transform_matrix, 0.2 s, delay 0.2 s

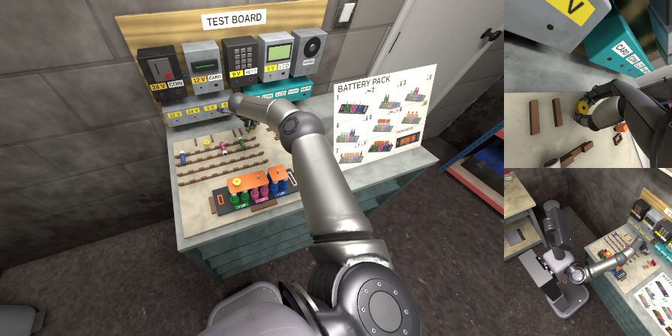R 680 -290 868, 0 1 -100, 56 -83 -1, 18, tips 13 23 104, 20 55 105, 5 53 105, -8 34 52. Base. Head -25 52. Camera 120 -34 1384, 56 -26 -79, -42 -91 0
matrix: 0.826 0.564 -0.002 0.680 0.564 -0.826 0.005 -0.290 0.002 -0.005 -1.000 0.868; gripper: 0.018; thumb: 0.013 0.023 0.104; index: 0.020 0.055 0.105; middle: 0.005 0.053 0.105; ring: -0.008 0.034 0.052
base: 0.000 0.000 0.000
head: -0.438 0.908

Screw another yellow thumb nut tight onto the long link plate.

matrix: 0.826 0.564 -0.001 0.680 0.564 -0.826 0.005 -0.290 0.002 -0.005 -1.000 0.911; gripper: 0.003; thumb: 0.013 0.030 0.103; index: 0.020 0.050 0.104; middle: 0.005 0.050 0.104; ring: -0.008 0.035 0.049
